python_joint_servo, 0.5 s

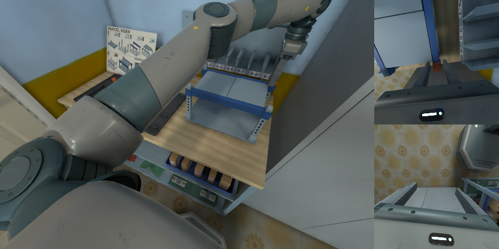R joints -4 105 -20 130 85 -62 39, 360 -495 785, 0 0 -100, 0 100 0, 128. L joints 104 2 -99 39 -74 95 135, 779 43 988, 0 0 -100, 99 14 0, 42. Torso joints 596. Base. Head 34 49. Camera 119 42 1319, 54 37 -75, 56 -83 0
right.servo_j([-0.067, 1.824, -0.357, 2.277, 1.491, -1.084, 0.689])
right.gripper.move(0.128)
left.servo_j([1.815, 0.033, -1.736, 0.687, -1.299, 1.654, 2.355])
left.gripper.move(0.042)
torso.move(0.596)
base.move(0.000, 0.000, 0.000)
head.move(0.600, 0.850)

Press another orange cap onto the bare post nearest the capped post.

right.servo_j([-0.070, 1.822, -0.353, 2.278, 1.489, -1.087, 0.692])
left.servo_j([1.880, 0.116, -1.731, 0.779, -1.297, 1.703, 2.328])
head.move(0.598, 0.850)
